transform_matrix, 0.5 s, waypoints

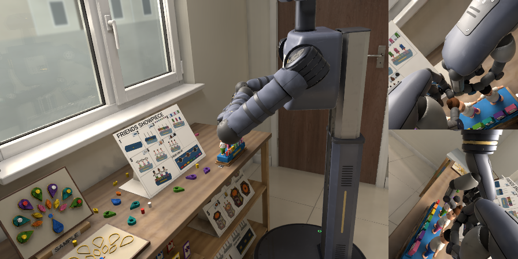R 349 -204 868, 10 24 -97, 37 89 26, 0, tips 17 41 103, 20 51 106, 7 45 63, -11 43 56, -22 42 51. L 370 -147 871, 0 0 -100, -92 38 0, 8, tips 18 -31 107, 19 -62 108, 6 -45 63, -11 -43 56, -22 -42 51. Base. Camera 210 1237 1443, 21 -91 -36, -98 -19 -10
right matrix: -0.923 0.371 0.105 0.349 0.386 0.891 0.238 -0.204 -0.005 0.260 -0.966 0.868; gripper: 0.000; thumb: 0.017 0.041 0.103; index: 0.020 0.051 0.106; middle: 0.007 0.045 0.063; ring: -0.011 0.043 0.056; little: -0.022 0.042 0.051
left matrix: -0.382 -0.924 -0.001 0.370 -0.924 0.382 -0.002 -0.147 0.002 0.001 -1.000 0.871; gripper: 0.008; thumb: 0.018 -0.031 0.107; index: 0.019 -0.062 0.108; middle: 0.006 -0.045 0.063; ring: -0.011 -0.043 0.056; little: -0.022 -0.042 0.051
base: 0.000 0.000 0.000

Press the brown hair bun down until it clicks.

right matrix: -0.923 0.372 0.099 0.349 0.385 0.892 0.235 -0.204 -0.001 0.255 -0.967 0.858; thumb: 0.020 0.056 0.096; index: 0.023 0.036 0.096; ring: -0.011 0.043 0.055; little: -0.021 0.041 0.052
left matrix: -0.382 -0.924 0.022 0.373 -0.924 0.382 0.013 -0.145 -0.020 -0.016 -1.000 0.859; gripper: 0.000; thumb: 0.018 -0.036 0.104; index: 0.019 -0.056 0.105; middle: 0.006 -0.045 0.062; little: -0.021 -0.041 0.051
